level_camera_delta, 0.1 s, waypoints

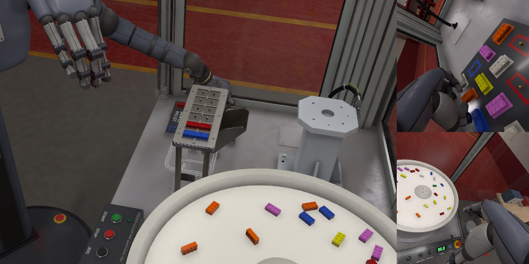R -152 342 587, 0 100 0, 68 0 -73, 96, tips 15 -12 123, 21 106 124, 4 106 125, -13 107 122, -28 104 102. L 131 974 1376, 6 95 31, -98 0 19, 11, tips 17 -30 107, 17 -68 110, 6 -44 74, -10 -40 66, -21 -39 59. Base. Camera 1721, 4 62 78, 100 -6 0

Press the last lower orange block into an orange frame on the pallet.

R499500500500500500500 L500497500500500498496t500498500i501506498m500500500r500500500l500500500 B500500500
